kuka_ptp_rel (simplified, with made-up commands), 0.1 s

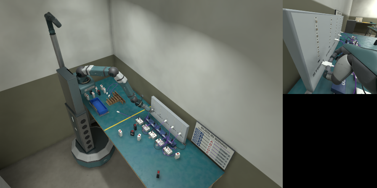R joints 57 74 79 -26 50, 483 -576 114, 60 -8 -79, -7 -100 5, 4, tips 18 33 107, 20 58 109, 6 46 62. Torso joints 819. Base. Camera -606 -1614 1617, 51 56 -65, 75 -66 1

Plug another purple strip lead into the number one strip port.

PTP_REL {A1 -0.13, A2 0.20, A3 -0.50, A4 0.30, A5 0.07}
GRIP(0.0)
